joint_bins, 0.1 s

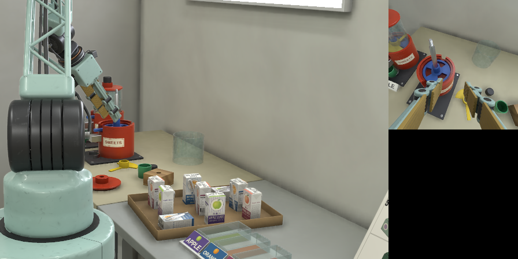R joints -37 42 98 118 -34 108, 866 414 187, 56 -20 -80, -35 -94 -2, 56. Torso joints 157. Base. Camera -869 -736 625, 88 41 -23, 43 -90 3

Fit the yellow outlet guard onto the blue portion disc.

127 132 126 132 121 138 82 128 128 128 128
